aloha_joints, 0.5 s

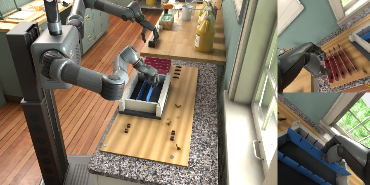R joints 74 43 -80 122 37 -95 106, 531 6 106, 10 -3 -99, 98 -19 10, 0, tips 16 41 123, 24 55 124, 6 54 124, -14 43 57. L joints 81 115 -79 130 87 -49 34, 520 364 215, 0 0 -100, -100 10 0, 39, tips 17 -19 123, 26 -74 125, 6 -74 124, -15 -74 121. Torso joints 686. Base. Camera 474 -1245 874, -1 84 -55, 100 2 0
[1.418, 2.013, -1.386, 2.268, 1.518, -0.853, 0.595, 0.40, 0.017, -0.019, 0.123, 0.026, -0.074, 0.125, 0.006, -0.074, 0.124, -0.015, -0.074, 0.121, 1.300, 0.743, -1.397, 2.123, 0.650, -1.664, 1.848, 0.00, 0.016, 0.041, 0.123, 0.024, 0.055, 0.124, 0.006, 0.054, 0.124, -0.014, 0.043, 0.057, 0.686, 0.000, 0.000, 0.000]

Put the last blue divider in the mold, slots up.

[1.415, 2.013, -1.388, 2.269, 1.513, -0.848, 0.598, 0.40, 0.017, -0.019, 0.123, 0.026, -0.075, 0.125, 0.006, -0.074, 0.124, -0.015, -0.075, 0.121, 1.262, 0.730, -1.463, 2.094, 0.580, -1.612, 1.884, 0.00, 0.022, 0.074, 0.106, 0.023, 0.037, 0.115, 0.006, 0.036, 0.114, -0.013, 0.043, 0.057, 0.688, 0.000, 0.000, 0.000]
